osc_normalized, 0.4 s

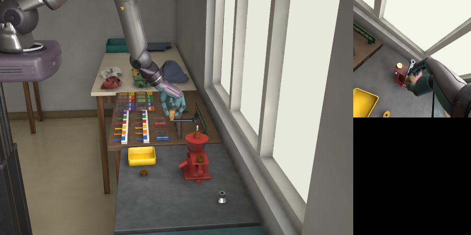R 540 74 237, -2 0 -100, 100 -2 -2, 16, tips 15 31 124, 24 62 125, 6 61 125, -10 41 57, -22 41 52. Base. Camera 423 -1215 751, 10 92 -38, 99 -10 0

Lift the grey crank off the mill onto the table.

[-0.006, 0.335, -0.460, -0.004, -0.018, 0.000, 0.98, 0.000, 0.000, 0.000, 0.000, 0.000, 0.000, 0.000, 0.000, 0.000, -0.002, 0.007, -0.003, 0.000, 0.000, 0.000, 0.000, 0.000, 0.000]
